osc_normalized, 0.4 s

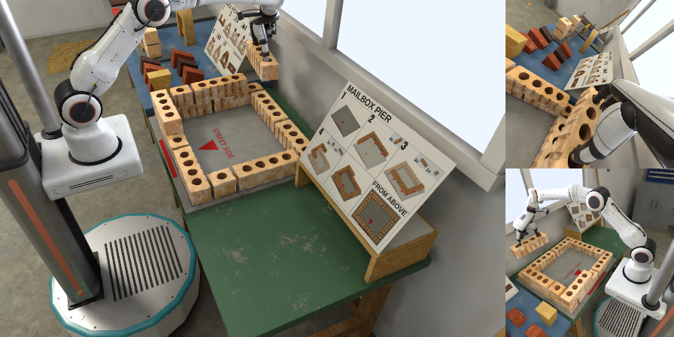R 759 208 301, 10 -2 -100, 13 99 -1, 81, tips 22 -2 177, 22 136 178, 9 64 89, -15 60 79, -31 59 72. Base. Camera 167 -1084 961, 29 68 -67, 92 -40 -1

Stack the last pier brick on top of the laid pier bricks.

[0.061, 0.152, -0.280, -0.005, 0.010, 0.176, 0.03, 0.000, 0.000, 0.000, 0.000, 0.000, 0.000, 0.000, 0.000, 0.000, 0.000, 0.000, 0.000, 0.000, 0.000, 0.000, 0.000, 0.000, 0.000]
